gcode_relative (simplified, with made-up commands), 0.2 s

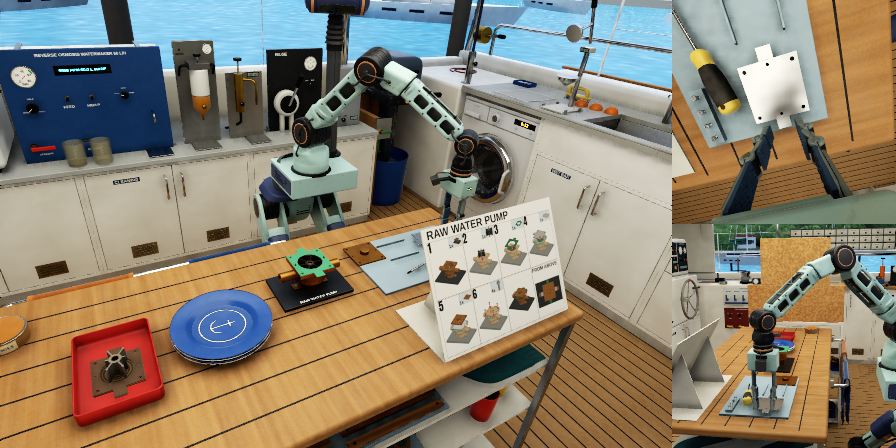R 503 276 52, 1 0 -100, -100 0 -1, 40. Base. Camera 1389 -648 745, -75 43 -50, 47 88 5

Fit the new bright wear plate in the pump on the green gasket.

G91 G1 X-1.9 Y-1.2 Z-8.6
